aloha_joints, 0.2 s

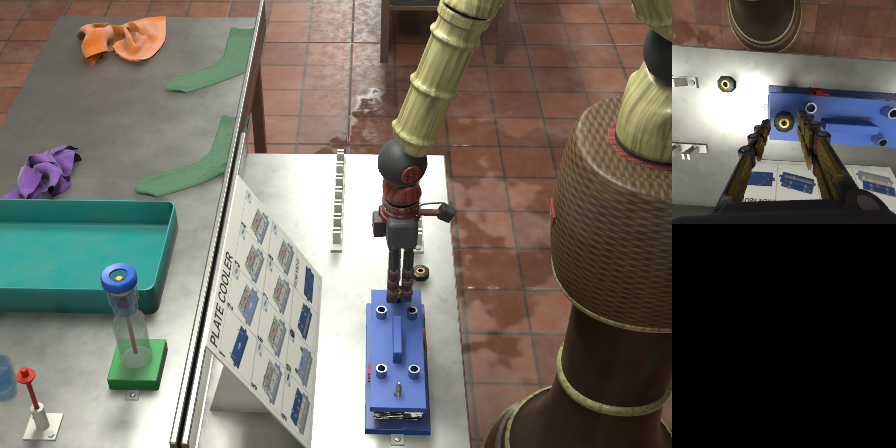R joints -25 30 32 99 -1 20 15, 497 213 959, 0 0 -100, -18 98 0, 44. Torso joints 419. Base. Camera 467 1456 2160, 9 -76 -65, -99 -10 -1
[-0.429, 0.523, 0.552, 1.720, -0.011, 0.342, 0.260, 0.33, 0.419, 0.000, 0.000, 0.000]

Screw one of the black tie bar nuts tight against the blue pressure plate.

[-0.428, 0.521, 0.554, 1.720, -0.010, 0.341, -0.307, 0.33, 0.419, 0.000, 0.000, 0.000]
